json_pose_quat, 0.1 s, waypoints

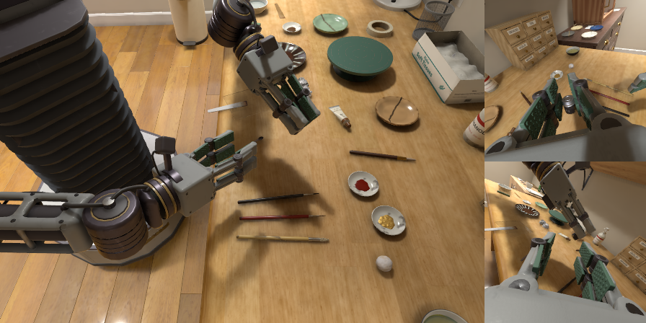R 634 165 141, -1 98 -20, 98 5 19, 46. L 671 295 159, 89 -9 -45, -6 -99 9, 22. Camera 891 -51 562, -45 39 -80, 70 72 -3
{"right": {"position": [0.634, 0.165, 0.141], "rotation": [0.405, -0.488, -0.600, -0.488], "gripper": 0.046}, "left": {"position": [0.671, 0.295, 0.159], "rotation": [0.051, 0.850, -0.001, 0.524], "gripper": 0.022}}

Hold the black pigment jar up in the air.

{"right": {"position": [0.635, 0.167, 0.138], "rotation": [0.410, -0.498, -0.580, -0.497], "gripper": 0.047}, "left": {"position": [0.668, 0.290, 0.162], "rotation": [0.052, 0.828, -0.010, 0.558], "gripper": 0.013}}
